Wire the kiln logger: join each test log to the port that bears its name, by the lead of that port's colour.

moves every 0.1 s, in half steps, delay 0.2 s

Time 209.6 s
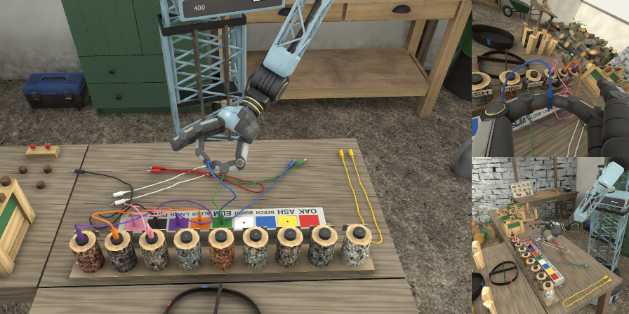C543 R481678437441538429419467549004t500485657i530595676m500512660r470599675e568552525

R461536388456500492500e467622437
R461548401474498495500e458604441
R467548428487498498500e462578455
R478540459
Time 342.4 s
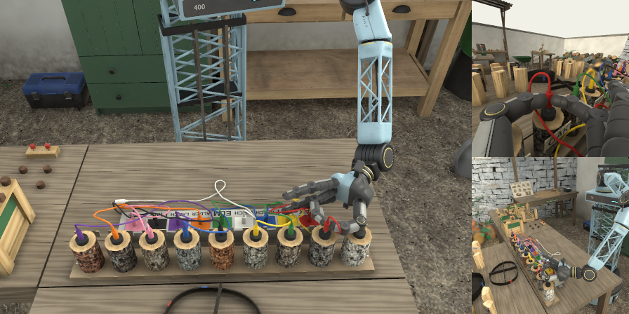C543 R553695405440505420420500560004t500483658i530610668m500511661r470610668e584606538

R500514500t500508495m500487492
R500516500m500486492r500501500
R500514500500500500500t500509495i500501499m500485491r500501499
R500510500r500502499
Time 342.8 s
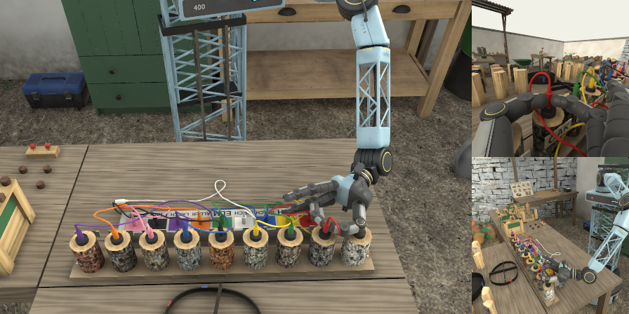C543 R553697405440501420420500560004t500483658i530609669m500511661r470608669e584611538

R500512500m500484490
R500516500t500510494m500483489
R500516500
R500500500500500500500t500511494m500482489r500499500
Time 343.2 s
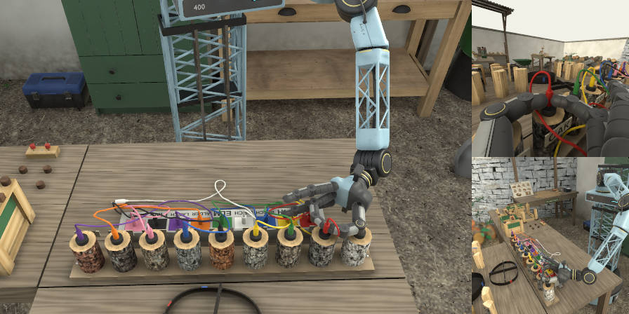C543 R553698405440501420420500560004t500483658i530609668m500511661r470609669e583612538

R500500500i500499501m500481488
hold
Rt500512493i500498501m500479487
Rt500513492i500498501m500479486r500500501
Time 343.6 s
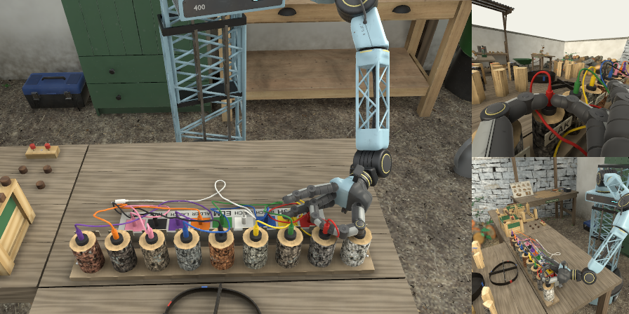C543 R553698405440501420420499560004t500484658i530610668m500511661r470608669e583612538

hold
Rt500514492i500498501m500477485r500498501
Rr500499500
Rt500514491i500498501m500476484
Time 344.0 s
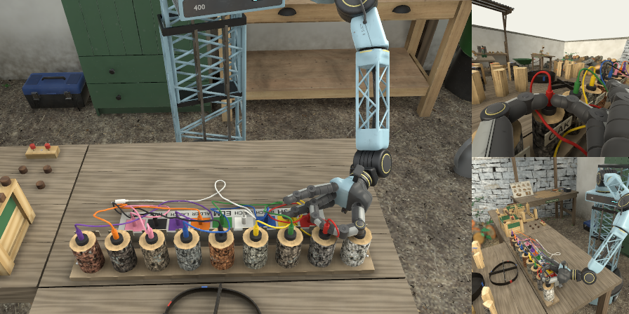C543 R553698405440501420420499560004t500484658i530607670m500511661r470608670e583612537

R501500502t500511493i500502499m500481487r500504498
R501498502t500503497i500510494m500494494r500511493
Rt500495499i500514490m500507498r500515489
Rt500492500i500515489m500511499r500513490
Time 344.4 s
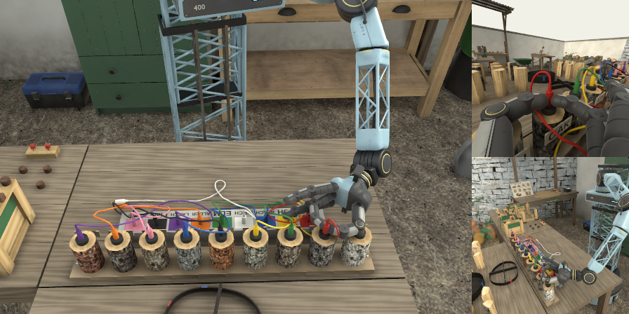C543 R553698405440501420420499560004t500484658i530607670m500511661r470609669e583612538

R501498502t500491501i500511491m500512500r500512489
R501500502t500493501i500506495m500507501r500510491
R508498512t500495500m500502500r500508493
R519496528i500502498r500509491
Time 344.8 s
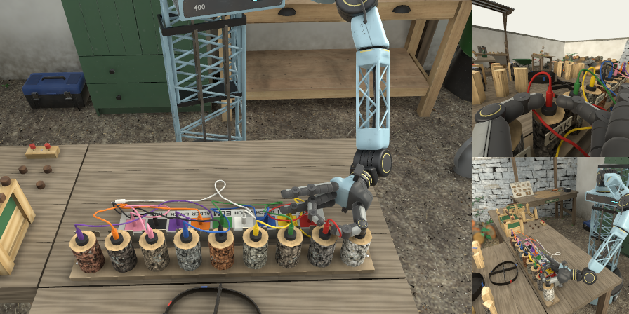C543 R553698405441501420420499559021t500477658i530624658m500521660r470622659e583611538

R531488558t500499500r500507493
R540480586499502498500t500502500r500505495
R509472589505502494500r500500499e538440566
R455470574510500491500r500496504
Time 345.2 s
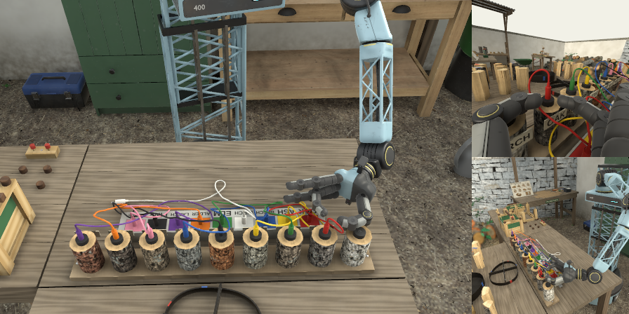C543 R558696414441501419419500559025t500474658i530623659m500522660r470629652e586609542

R412468555517500487500r500495505
R389470541528502483500
R377474529537500483500e490382495
R368480526546498487500e481388485
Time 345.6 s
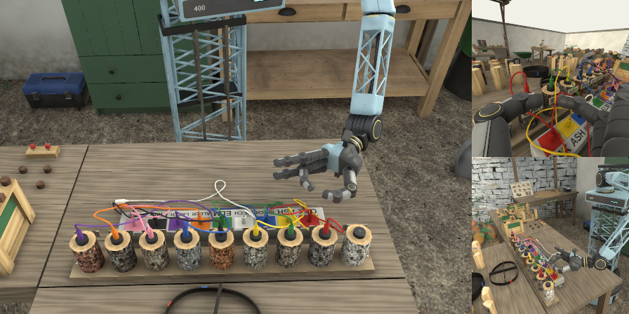C543 R547690428442513420419500559023t500476658i530623659m500522660r470626655e593593555

R376484526550494492500e478406481
R406490521541492498500
R436496515532492501500e492470494
R447496511528492502500e491478490
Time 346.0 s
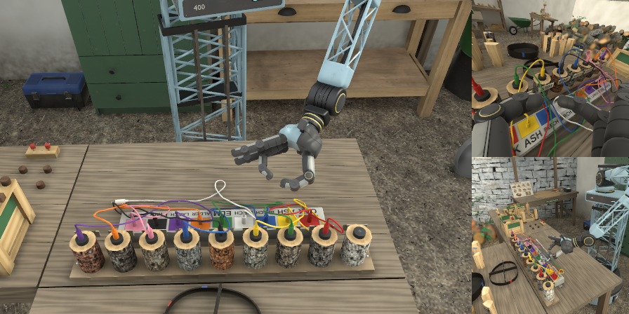C543 R521687434447543427416488554023t500476658i530623659m500522660r470625657e590571554

R445496512526492503500e469450459
R441496511526492503500e441412426
R442496508525490501500
R444496508525486501500
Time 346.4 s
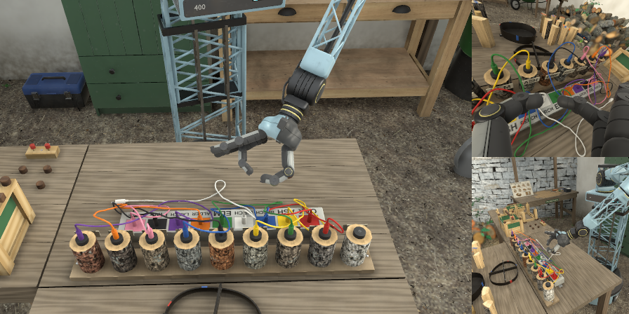C543 R511687437450554432414478545023t500476658i530623659m500522660r470625657e587564550

R447498511527486498500
R445498510527486498500
R440498509527486500500
R439498512527484500500
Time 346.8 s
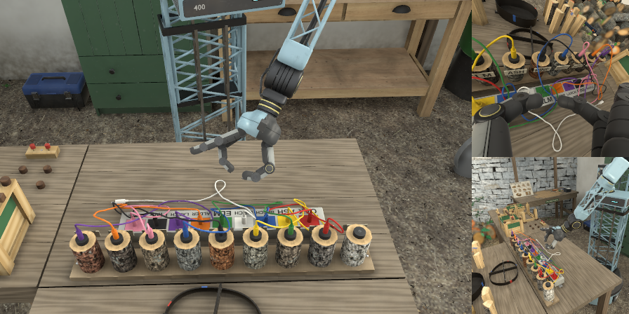C543 R498686440456567440410469530023t500476658i530623659m500522660r470625657e570544532

R439496512527482498500
R434496511528482496500
R434498511528482496500
R439500512526482497500
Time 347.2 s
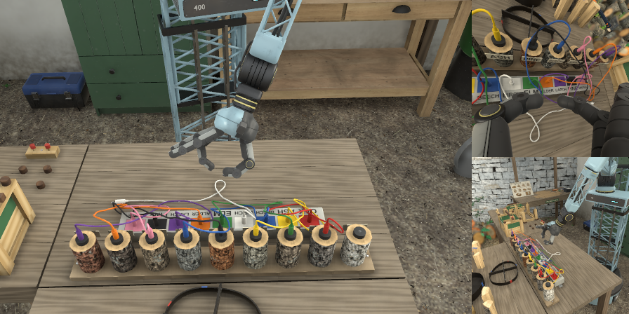C543 R487686442462577448408464514023t500476658i530623659m500522660r470625657e548531519

R439500512526480497500
R439498512526480495500
R441498511523482493500
R445500510521482494500
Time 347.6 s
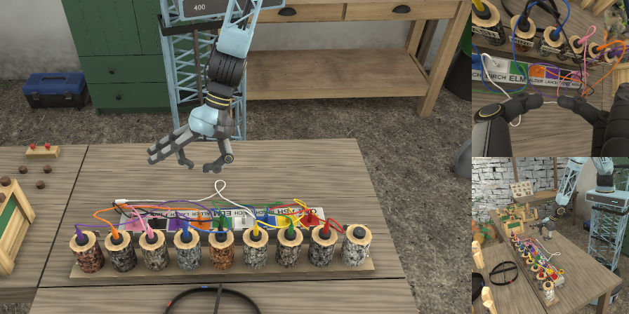C543 R474686445470586459407465494023t500476658i530623659m500522660r470625657e524521509

R446502509519482494500
R446502509519482494500
R446502509519482492500
R446504509519482492500
